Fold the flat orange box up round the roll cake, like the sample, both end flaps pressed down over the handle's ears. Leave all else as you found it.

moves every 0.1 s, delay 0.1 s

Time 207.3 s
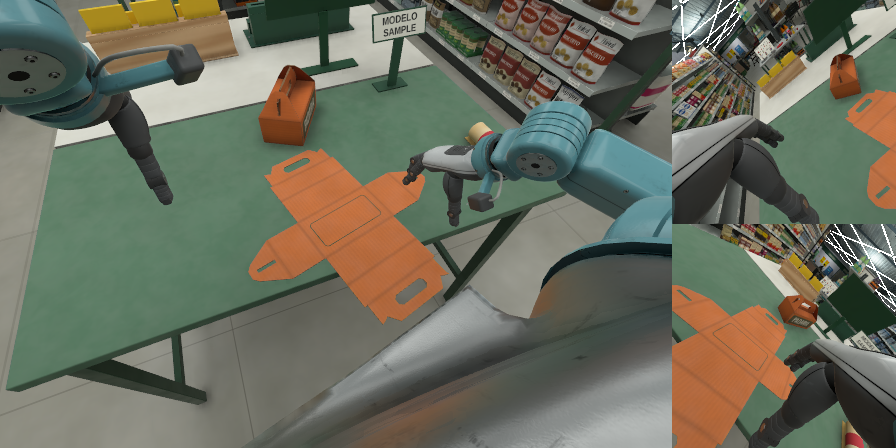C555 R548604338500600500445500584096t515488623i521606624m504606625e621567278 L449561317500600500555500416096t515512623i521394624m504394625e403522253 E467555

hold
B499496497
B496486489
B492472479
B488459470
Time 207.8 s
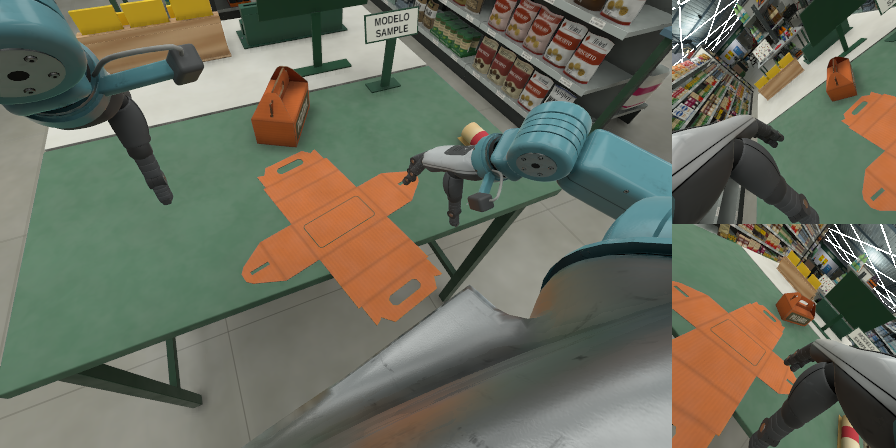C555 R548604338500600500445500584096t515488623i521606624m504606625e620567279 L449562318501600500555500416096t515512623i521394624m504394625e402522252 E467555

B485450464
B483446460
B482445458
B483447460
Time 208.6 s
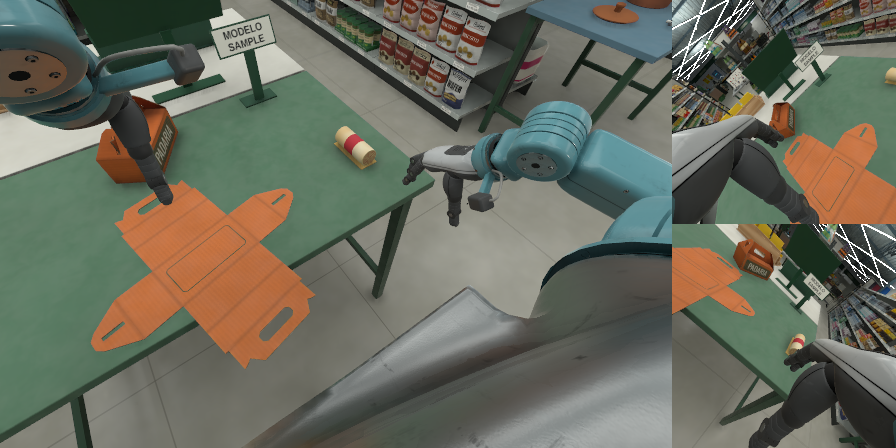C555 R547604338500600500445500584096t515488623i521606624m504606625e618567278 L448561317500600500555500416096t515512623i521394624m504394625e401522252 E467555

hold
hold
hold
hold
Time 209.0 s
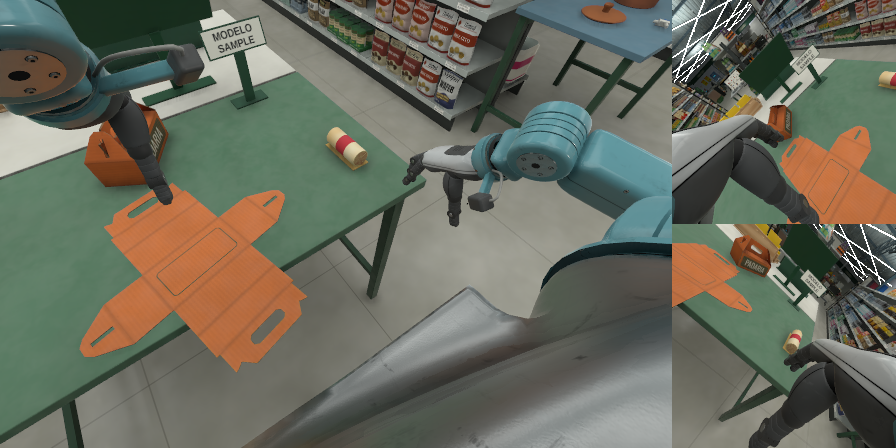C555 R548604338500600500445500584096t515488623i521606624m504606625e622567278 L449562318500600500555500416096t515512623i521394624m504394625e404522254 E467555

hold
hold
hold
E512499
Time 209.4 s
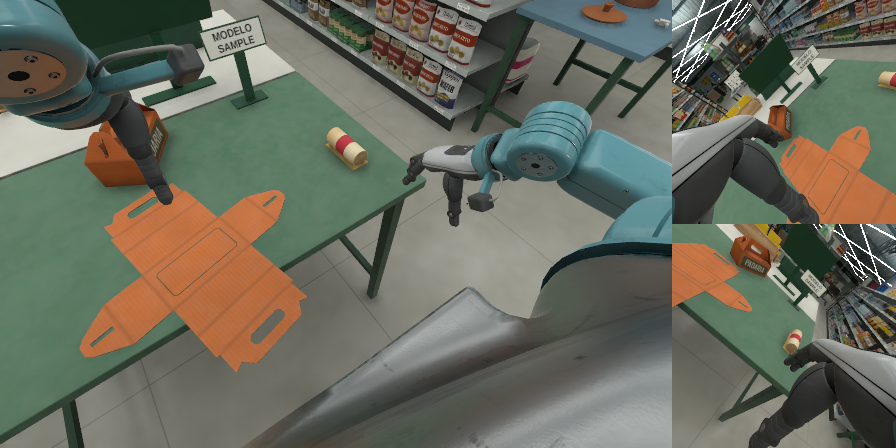C555 R548604338500600500445500584096t515488623i521606624m504606625e621567278 L449561317500600500555500416096t515512623i521394624m504394625e403522253 E467555

E539497
E571495
E596493
E604492
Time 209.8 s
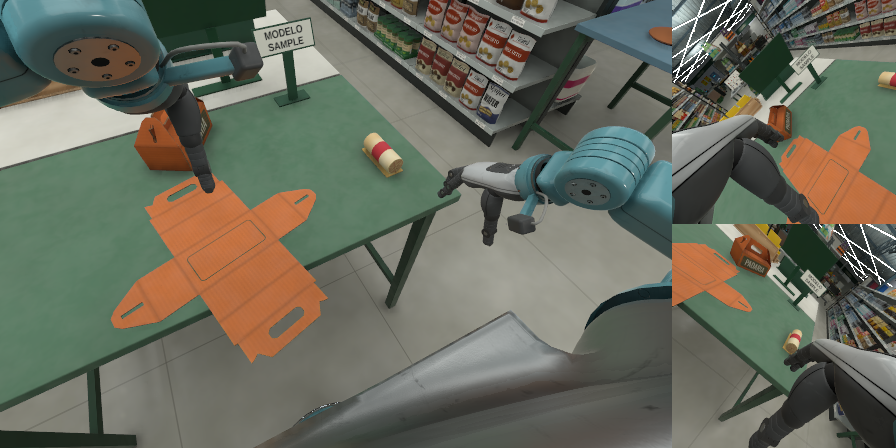C554 R567604328500600500462500592096t515488623i521606624m504606625e628567255 L466562326500600500538500407096t515512623i521394624m504394625e409523272 E477554

E592493
E562495
hold
hold
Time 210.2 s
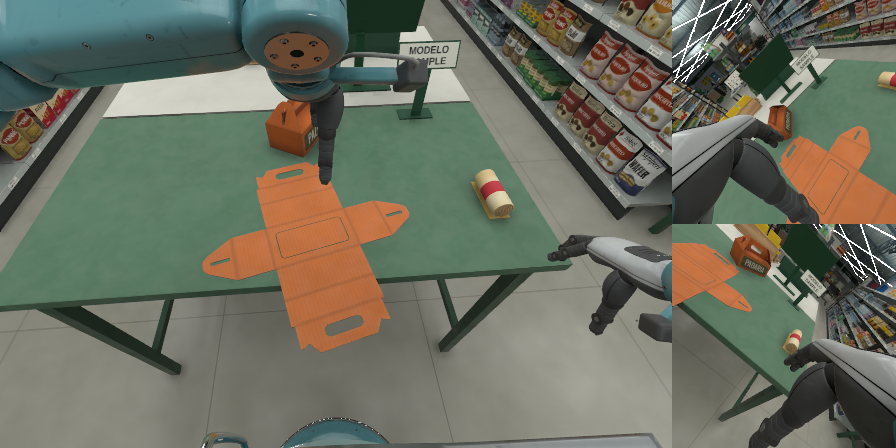C553 R597605298500600500498500600096t515488623i521606624m504606625e628567208 L503562333500600500502500400096t515512623i521394624m504394625e430523303 E499553

hold
hold
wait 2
R490499506500497501500t500501501i500499501m500498500 L496504504501502499500t500499500i500501500m500502500
R479498513501494501500t500507501i500493501m500493500 L491509508501504499500t500493501i500507501m500507500
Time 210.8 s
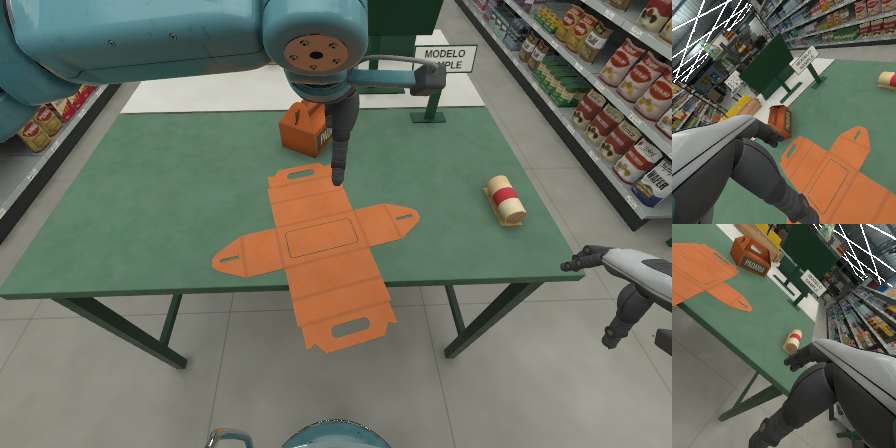C552 R599605296500600500500500600096t515488623i521606624m504606625e627568205 L505562333500600500500500400096t515512623i521394624m504394625e432523305 E500553

R467497521502491502500t500511501i500488501m500488500 L485514513501506499500t500489501i500512501m500512500
R460496526502489503500t500514501i500486501m500488500 L482517515502508498500t500486501i500514501m500512500
R460496526502489503500t500506500i500495500m500490500 L481517516502509497500t500494500i500505500m500510500
R463496524502490502500t500505500i500496500m500495500e506493546 L482517516502509498500t500495500i500504500m500505500
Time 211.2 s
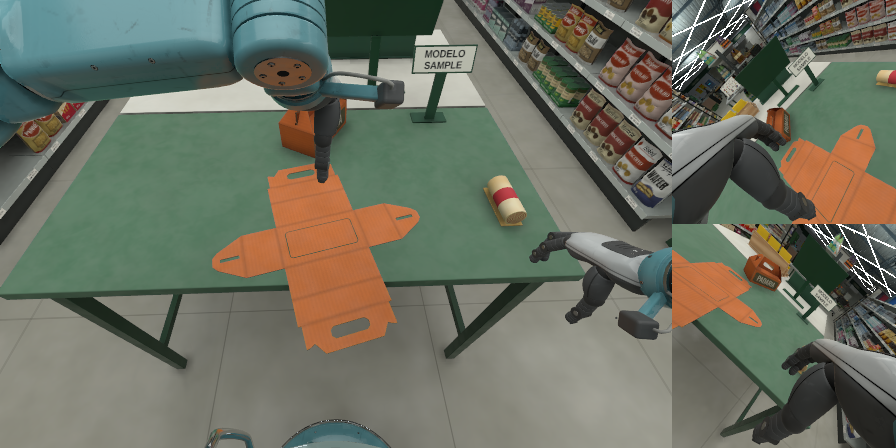C552 R587604303497600502488498599081t515499624i521594626m504595625e633564219 L500567338502600502491502400081t515501624i521406626m504405625e424528303 E500553

R464496523502490503500t500503500i500499500m500499500e492517540 L482518516502509498500t500497500m500501500
R460496526502489503500t500508500i500495500m500499500e481535540 L480520518503509497500t500492500i500506500m500501500
R455496529502488503500t500501500i500501500e473539544 L477522520503510497500t500499500i500499500
R452494531503487503500i500499500e469534546 L475522521503511497500i500500499
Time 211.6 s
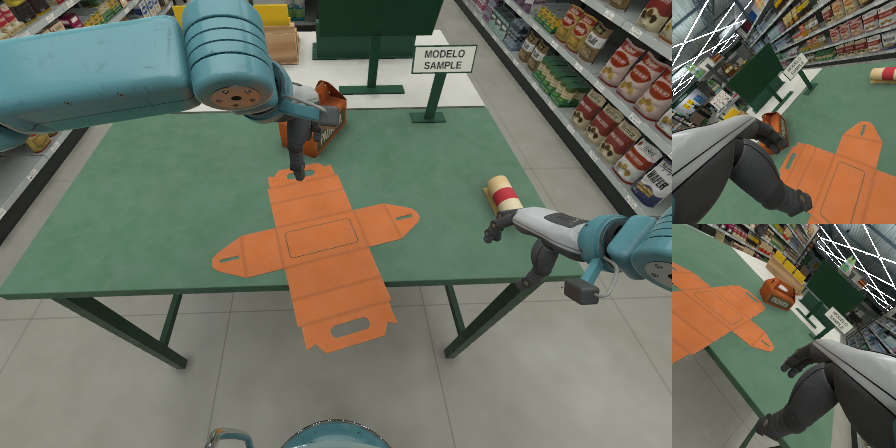C552 R571602314494600503474495596071t515505624i521590626m504591625e631569238 L492575345506600505478506403070t515495624i521411626m504409625e413534300 E500553

R451494530503486504500i500501500m500499500 L475523521503511497500i500499500m500501500
R452495530503486504500 L476523521503511497500
R452495530503487503500 L476522521503511497500
R452495531503487503500 L476522521502511497500
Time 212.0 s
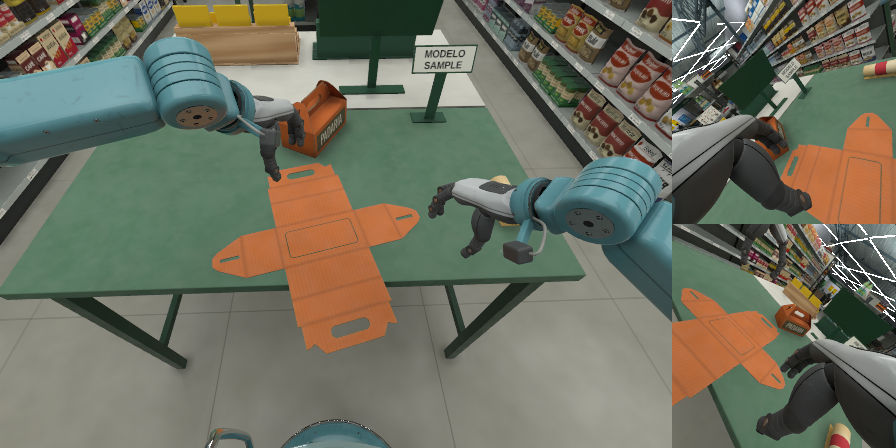C552 R551600327488599505456490589071t515504624i521590626m504590625e617581257 L482585354511599507463511408070t515496624i521411625m504410625e403540294 E500553

R453495530503487503500 L478522520502510497500
R456496528503488503500 L480520518502509497500
R461496525502489503500 L483516514502508498500
R471497519502492503500 L487511511502506498500
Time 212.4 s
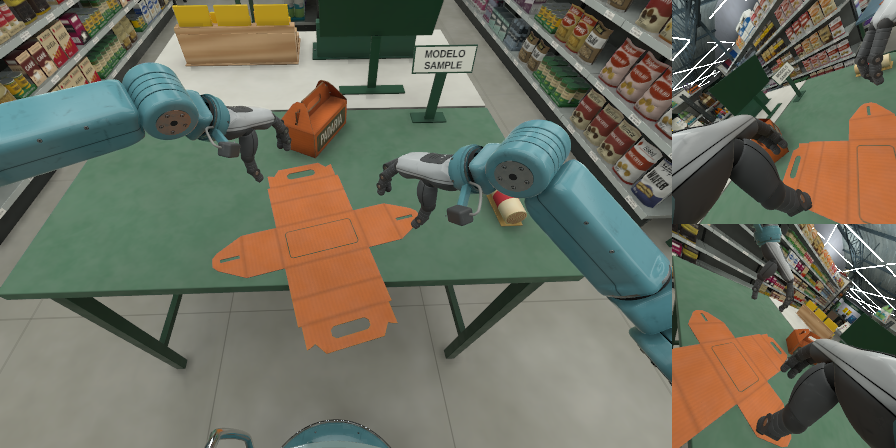C552 R531598339484598506440486579071t515504624i521590626m504590625e602583273 L473594362516598508450515415070t515496624i521411626m504410625e399545290 E500553

R481498512501495502500 L492508507502504499500e499500499
R492499505501498501500 L497504504
hold
hold
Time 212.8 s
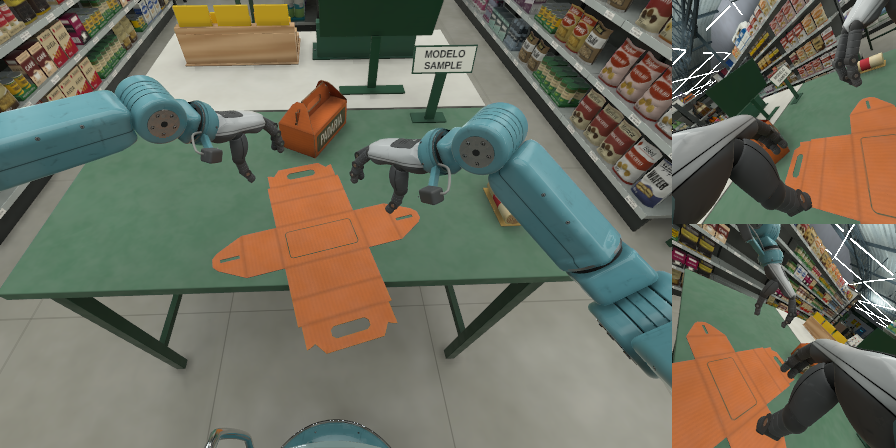C552 R522597345481598506434483573071t515504624i521590626m504590625e595582279 L469597366519598509445518418070t515496624i521411626m504410625e398546289 E500553

R500500500 L500500499
hold
R500503500e499504501 L500503500e500510499
R500511501e500511501 L500510500e500525499
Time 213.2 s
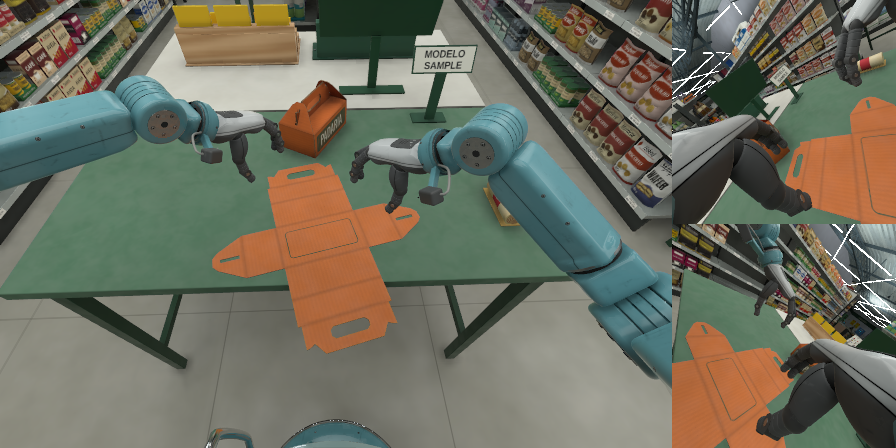C552 R522597345481598506434482573071t515504624i521590626m504590625e595583279 L469597366518598509445518418070t515496624i521411626m504410625e398546289 E500553

R500519501e501519502 L500520501499500500500e500538499
R500525501499500500500e502524502 L500526501e500544499
R501528500e502526502 L500528501e501544499
R501525500e502525502 L500524500e500538500
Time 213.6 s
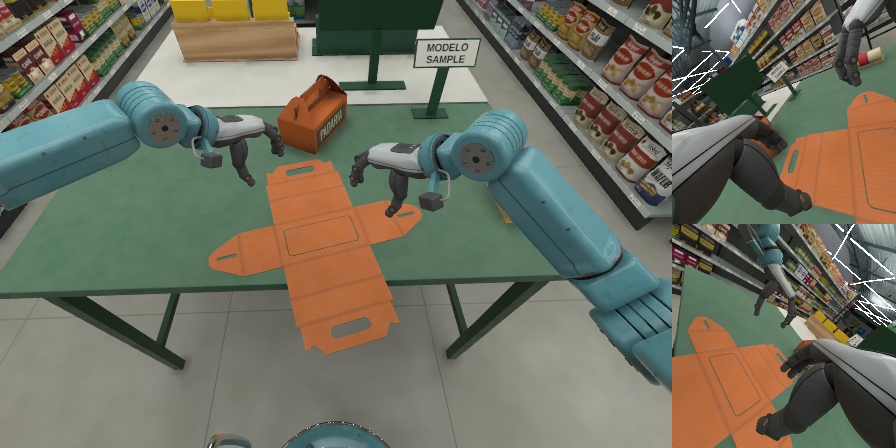C552 R522599343481598505434483573071t515504624i521590626m504590625e595584277 L469599364519598508445517418070t515496624i521411626m504410625e398554287 E500553

R500522500e502524503 L500522500e499534501
R500521500e502523504 L500521500e499533501
R500520500e502523504 L500521500e499533501
R500519500e502523504 L500519500e500533501
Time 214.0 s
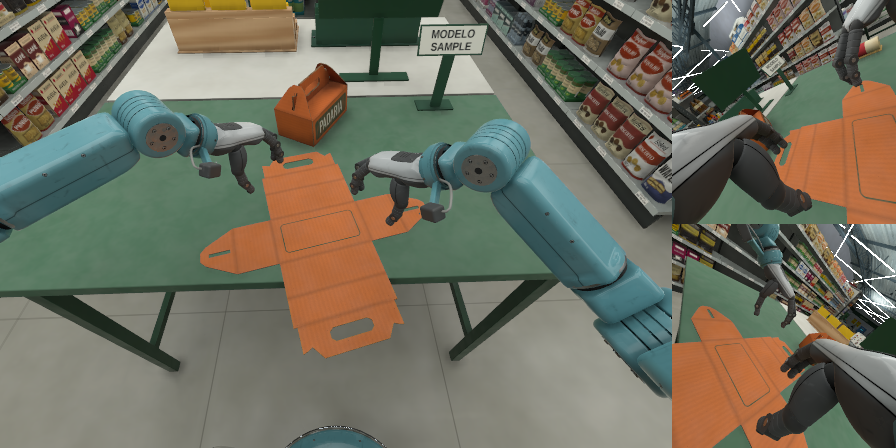C552 R522600340481598505434483574071t515504624i521590626m504590625e596585275 L469600360519598508445517418070t515496624i521411626m504410625e398560283 E500553

R500517500e502522505 L500518500e500534501
R500513500e503520507 L500512500e500532502
R500505500501500500500 L500504500501500500500e501522500
Le501509499
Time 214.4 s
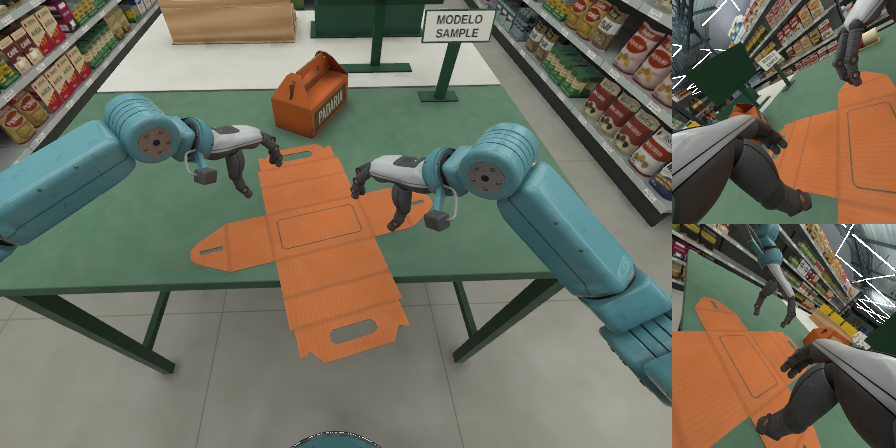C552 R522598335480598505434483574071t515504624i521590626m504590625e597585273 L469598356519598509445518418070t515496624i521411626m504410625e398564280 E500553

R500498499 L500498499
hold
hold
hold
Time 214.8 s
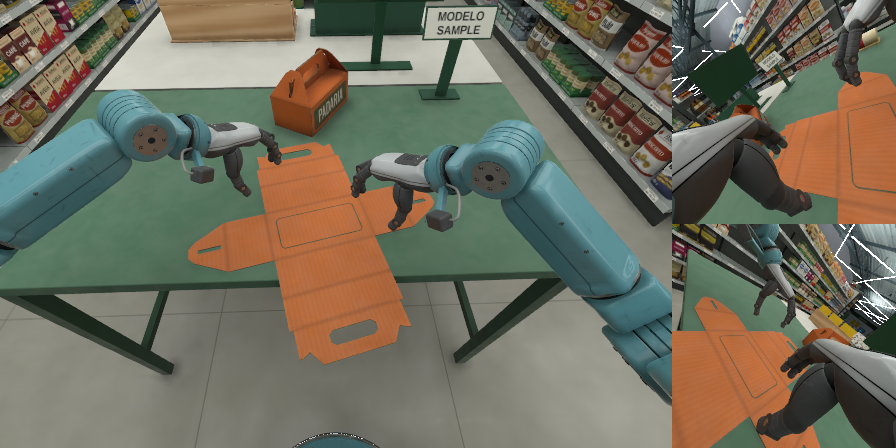C552 R522596335480598506434482573071t515504624i521590626m504590625e597585273 L469596356519598510445518418070t515496624i521411626m504410625e398566279 E500553

R499509500 L502509500
R499518501 L504517499
R499521502 L504521499499500500500
R499519502 L504519499
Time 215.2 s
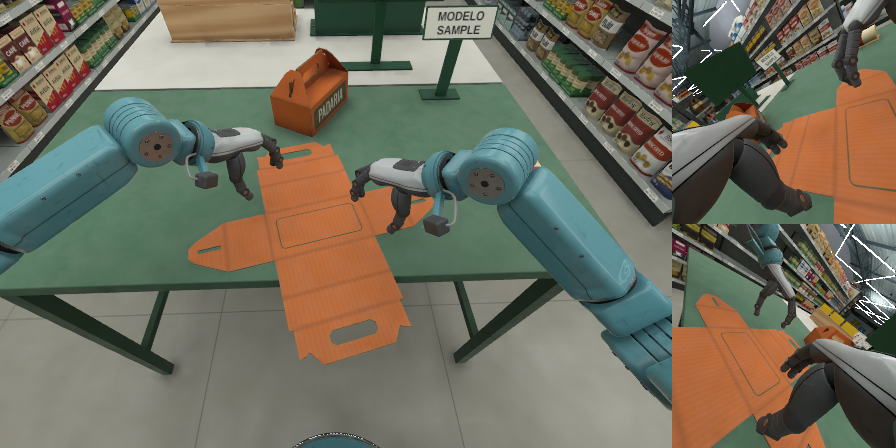C552 R521600335481598506434482573071t515504624i521590626m504590625e597586271 L470600355519598509445518418070t515496624i521411626m504410625e399567279 E500553

R498514501 L503515499
R498510501 L502510499
R498507501 L502507499500501500500
R498506501 L503506499
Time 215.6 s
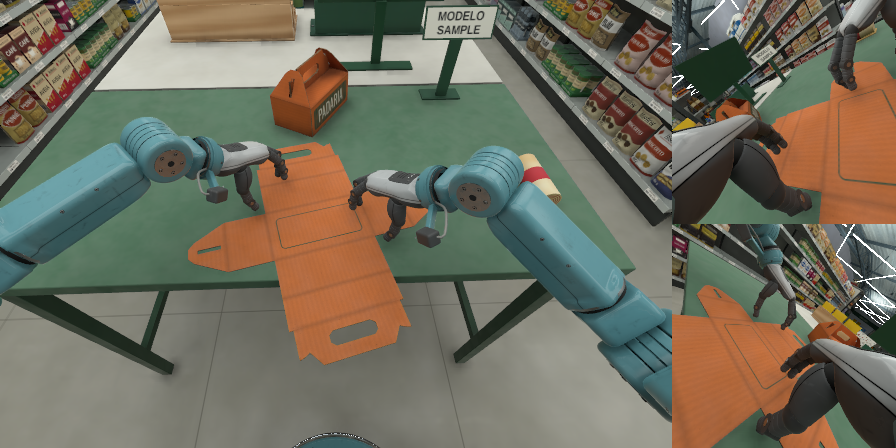C552 R521606336480598506434482573071t515504624i521590626m504590625e596588270 L471606355519598509445518418070t515496624i521411626m504410625e400570278 E500553

R499504501 L502504499
hold
hold
hold
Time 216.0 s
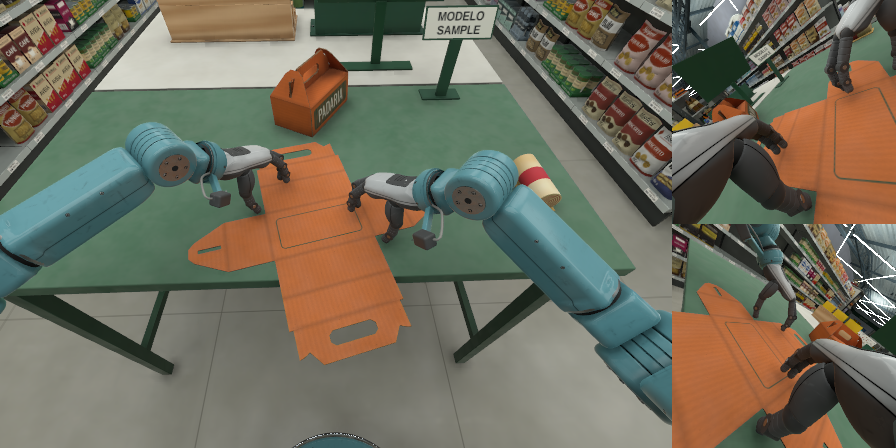C552 R520608336481598506434482573071t515504624i521590626m504590625e596588270 L472608355519598508445517419070t515496624i521411626m504410625e401570278 E500553

hold
L499501500
hold
Rt500501500 Lt499500500
hold
L500501501
Lt499501500
R500501502499501500500 L502502496500501500500
R500502506499502500500t499501500 L504502486500503500500
R500502510500502500500 L506502478500505500500
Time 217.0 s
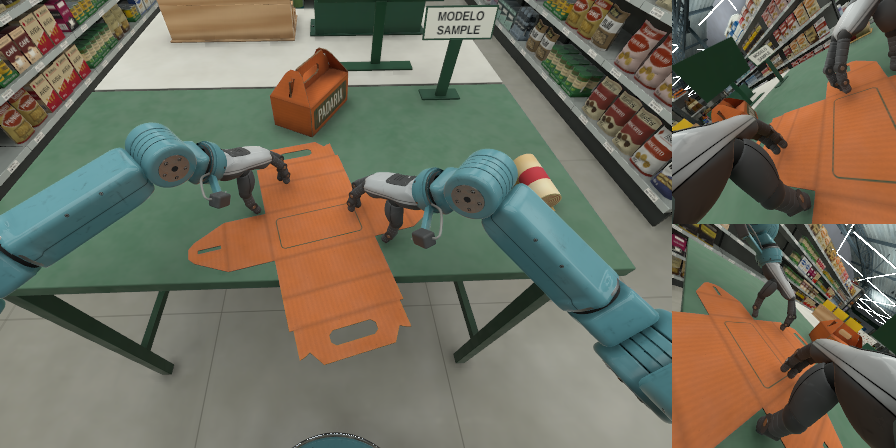C552 R520608337481598505435483574071t515504624i521590626m504590625e596588270 L472608354519598508444517419070t514495624i521411626m504410625e400570278 E500553

R502502511501502500500 L506502474500506500500
R504502512501502500500 L507502472500506500500
R505502512500503500500 L507502471499506500500t502502500
R504502511 L507502471499506499500
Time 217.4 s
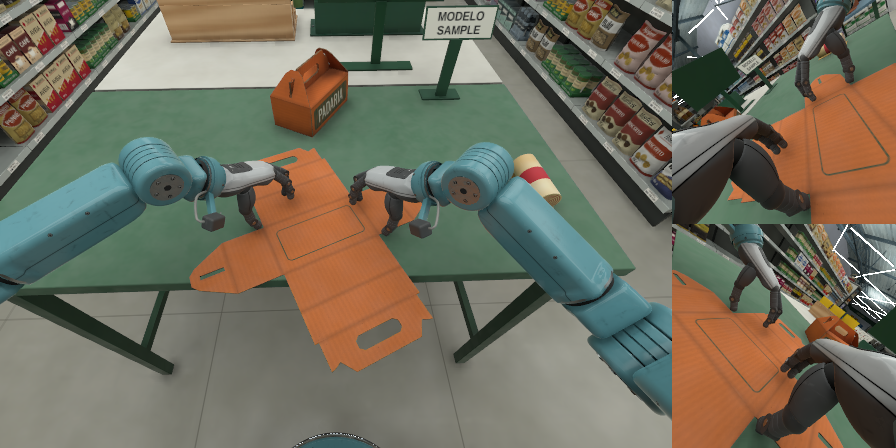C552 R521608341481598506437483576071t516504624i521590626m504590625e594587272 L475608343518598507437517424069t513495624i521411626m504410625e397571274 E500553

R503501511501502500500 L508502472500507499500
R503501511501502500500t498501501 L509502472500507500500
R502501511501503501500 L510502472499506500500t503502500
R500502510 L511502472499506499500
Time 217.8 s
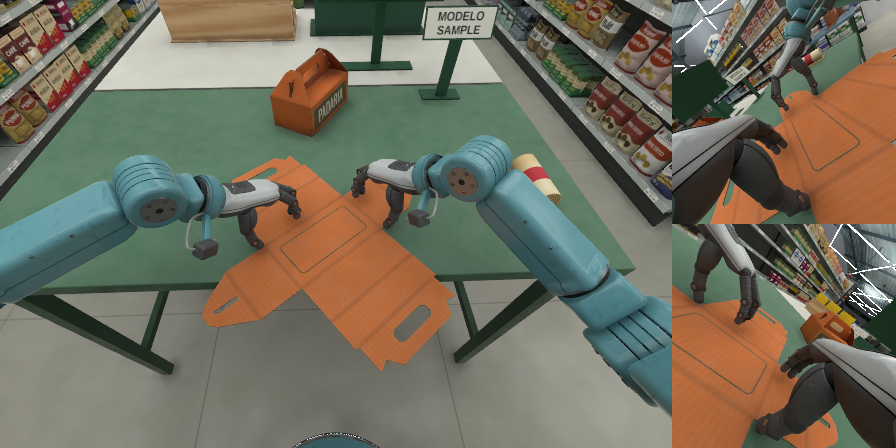C552 R522608345482598507440483578071t515504625i521590626m504590625e593587273 L478608331519598505431517430070t514495624i521411626m504410625e394571271 E500553

R499502509500502500500 L512502473500506499500t503502500
R498502509500502500500t498503500 L513502474500506500500
R496502509501502500500 L513502474500505500500
R495502509 L515502474499505499500
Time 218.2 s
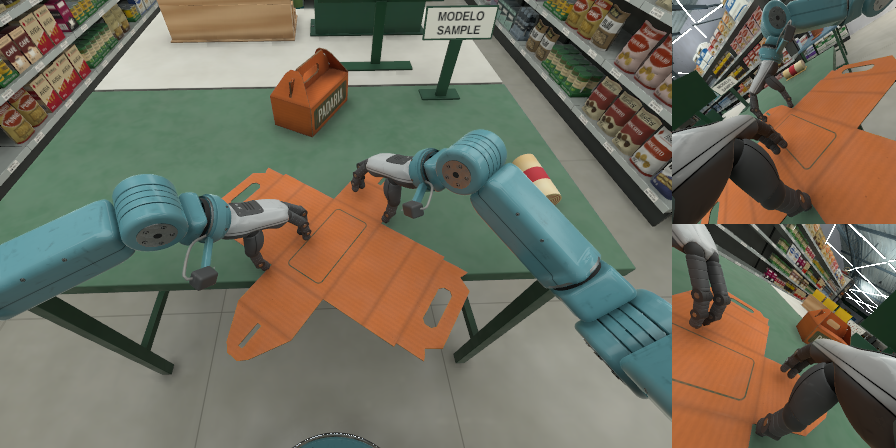C552 R522608349482598507442484580072t514503625i521590626m504590625e591586275 L483608320519598503425517436070t515496624i521411626m504410625e393573268 E500553

R494502508501501500500 L516502475499506499500
R493502507500502500500t500503500 L517502476500506500500
R493502506t501503499 L518501477500505500500t501500500
R491502505501501501500t502503499 L518500477500503499500t499499500
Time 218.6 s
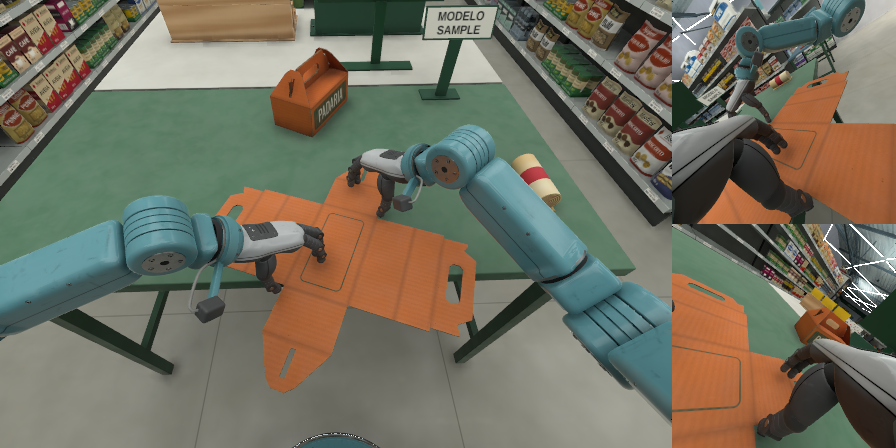C552 R519608352482598507444484581071t513504625i521590626m504590625e588586277 L490608310519598501420517442071t517497624i521411626m504410625e394575267 E500553

R490502504501501501500 L518500479e509508502
R491501503t502501500 L517500482500501500500e510508503
R492501502t502501500 L514500487t499499500
R494501501 L510500491
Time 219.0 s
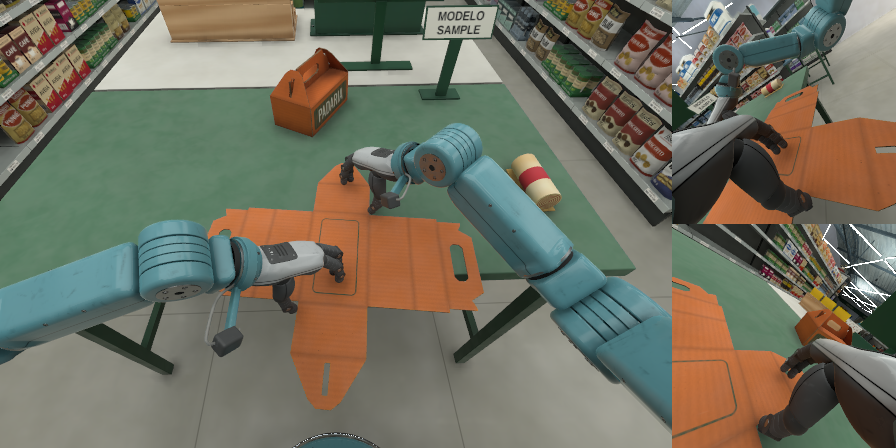C552 R516608354482598508445483582069t514506624i521590626m504590625e585586279 L497608301520598501419517444071t516496624i521411626m504410625e398579268 E500553

Rt502500501
hold
Rt502499501
hold
R500500500t501503500i500498500m500497500 L500498500
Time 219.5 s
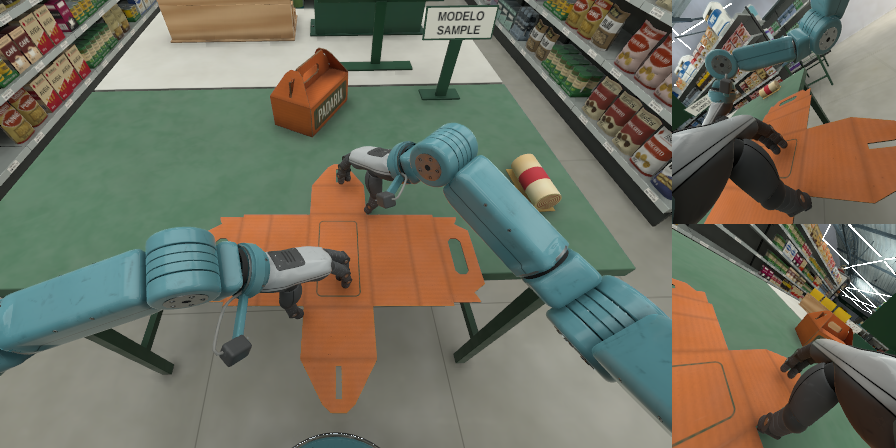C552 R515608354482598508445483582069t515506624i521590626m504590625e584585279 L499608300520598501419517444070t515496624i521411626m504410625e400580269 E500553

R501492501t501504500i500496500m500495500 L499489499
R502482502t500504500m500495500 L498479498
R505475501t500504500i500496500m500495500 L498472498
R508473498i500496500m500496500 L499470499
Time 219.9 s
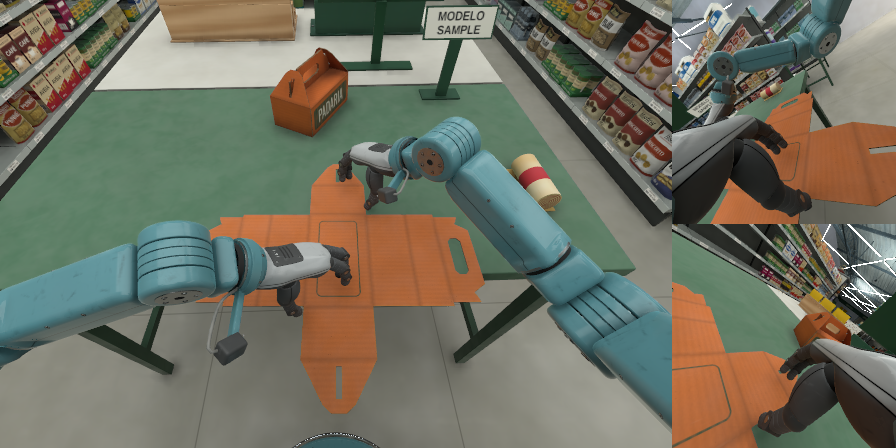C552 R515604354482598508445483582062t515509625i521586626m504586625e584584280 L498604299520598501419517444070t515496624i521411626m504410625e400579270 E500553

R513474491502497502500t500499500i500501500m500499500 L505471506501501501500
R519476483505493504500t500505500i500497500m500498500 L513476516503503503500
R526479475506490505500t500501500i500498500m500499500 L523487528505505505500
R529481470506489505500t500504500m500498500 L530496536506506506500
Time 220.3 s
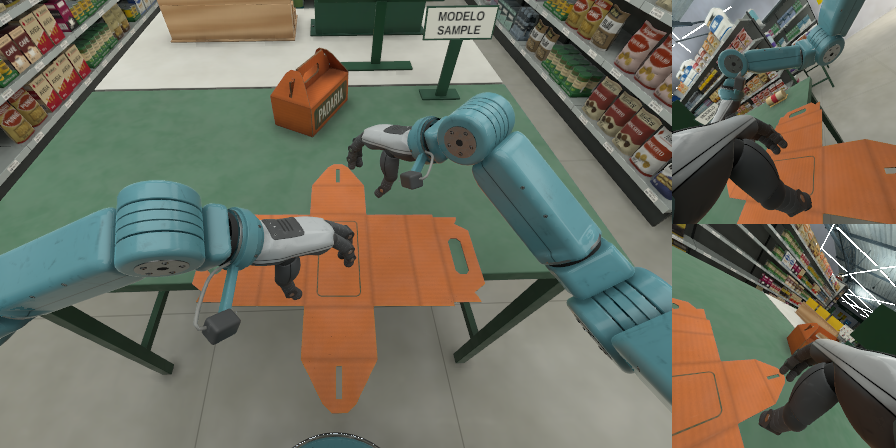C552 R520593351479597511442479578058t515511625i521585626m504583625e590582279 L500592302518598503418517446070t515496624i521411626m504410625e404575278 E500553

R530482468506488506500t500499500m499500500 L533500540507507507500
R531482467507488506500m500501500 L533501541508507507500
R531482467507488506500m500501500 L533501541508507507500
R531482467506488506500 L533501541507506507500
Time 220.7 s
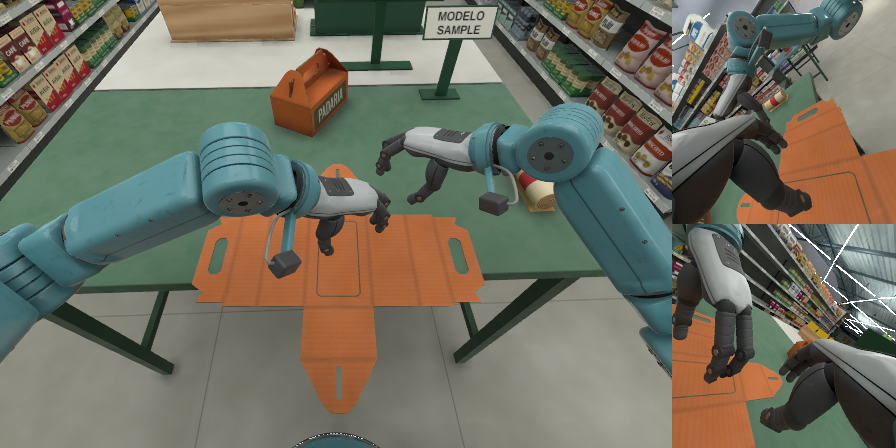C552 R532585338469594516432466565054t515513625i521582626m504582625e607582268 L513591318509599510411513456070t515496624i521411626m504410625e420571290 E500553

R531482468506488506500 L534501542507506506500
R530482467506488506500 L533502543508506506500
R525481459506485506500i507489500e524491462 L530503550508504507500
R524487458506484505500i509485501m502498500 L533498549506504507500m497497500
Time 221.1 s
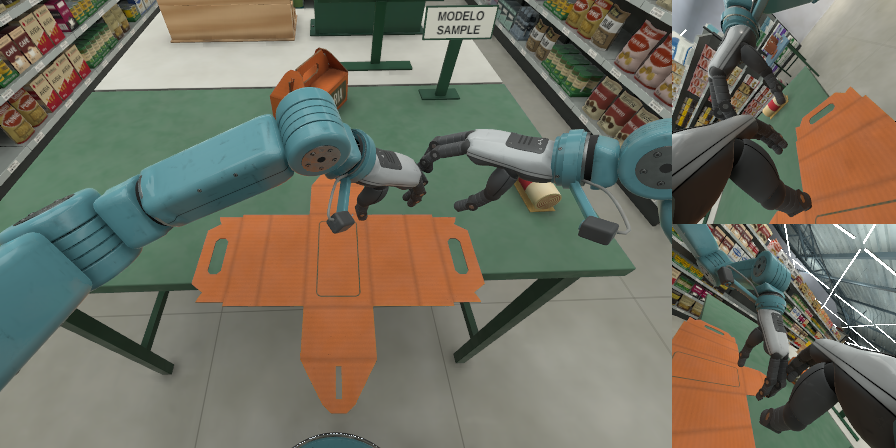C552 R546576327459589521428454552062t515512625i513593624m502584625e621577253 L527593334501598522406508468069t515496624i521411626m507413626e436565297 E500553

R528485469506488505500i502496500 L532501539504505508500m499499500e548470509
R525486474505490505500 L529502534505505506500e542466506
R519489481504492504500i500502500 L521501528505504504500e534470502
R514492487503494502500 L514501519504503503500e526480499
